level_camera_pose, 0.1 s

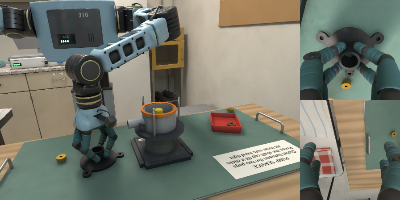R -460 79 423, 0 100 0, 99 0 17, 112, tips 19 -66 131, 19 66 131, -19 66 131, -19 -66 131. L -151 291 433, 0 100 0, -68 0 -73, 11, tips 19 13 131, 19 -14 131, -19 -16 131, -19 14 131. Base. Camera 322, -1 33 94, 100 4 0
R385520356500600500599500517112t500500500i500500500m500500500r500500500 L462573358500600500432500427011t500500500i500500500m500500500r500500500 B500500500

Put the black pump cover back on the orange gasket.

L462573358500600500432500427000t500489496i500515494m500516494r500486494
